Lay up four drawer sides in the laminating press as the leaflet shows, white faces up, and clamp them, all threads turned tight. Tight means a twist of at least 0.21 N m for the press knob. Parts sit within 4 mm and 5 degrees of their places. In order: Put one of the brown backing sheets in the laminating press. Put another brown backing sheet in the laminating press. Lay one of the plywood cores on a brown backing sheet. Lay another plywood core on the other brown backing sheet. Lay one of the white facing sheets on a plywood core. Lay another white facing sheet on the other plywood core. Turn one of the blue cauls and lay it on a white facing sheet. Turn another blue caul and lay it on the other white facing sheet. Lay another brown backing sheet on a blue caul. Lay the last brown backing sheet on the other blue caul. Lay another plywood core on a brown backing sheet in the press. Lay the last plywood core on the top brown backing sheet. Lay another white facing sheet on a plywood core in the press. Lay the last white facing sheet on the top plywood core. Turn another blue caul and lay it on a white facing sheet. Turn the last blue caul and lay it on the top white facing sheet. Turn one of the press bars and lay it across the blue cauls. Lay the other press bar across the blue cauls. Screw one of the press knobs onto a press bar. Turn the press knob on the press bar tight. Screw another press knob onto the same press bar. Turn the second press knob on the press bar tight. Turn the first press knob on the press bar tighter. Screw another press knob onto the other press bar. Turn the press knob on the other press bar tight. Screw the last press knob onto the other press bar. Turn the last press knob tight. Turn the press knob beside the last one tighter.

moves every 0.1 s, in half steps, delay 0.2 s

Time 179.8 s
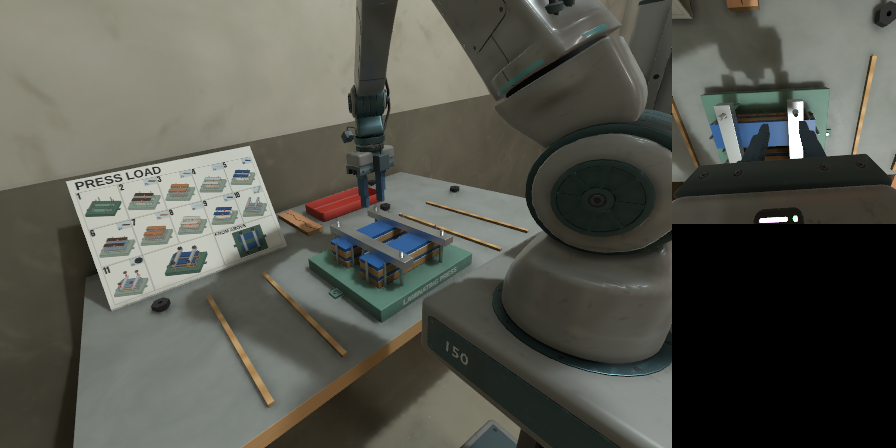C525 R515568430500600499579500562042e522452365

R527500609500496502500
R527502609500496500500
R527502609
R529502608502498500500
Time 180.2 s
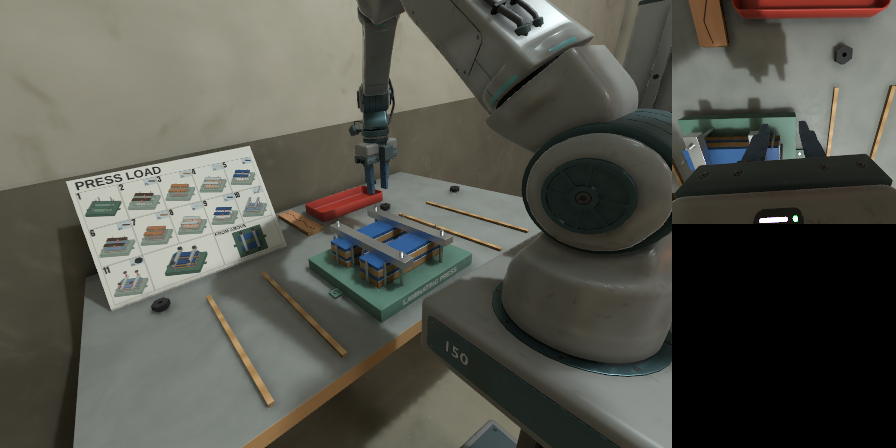C525 R521568453500600500577500564042e524462380

R529504608502498502500
R526518601
R521540588500498502500
R515562562500498500500
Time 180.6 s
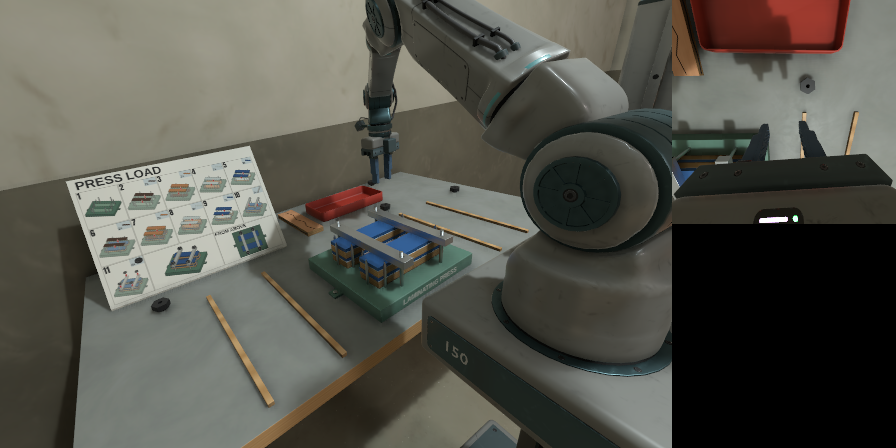C525 R526569475500600500576500565042e528477394

R509574535502498500500
R502568512
R500550502
R500530500
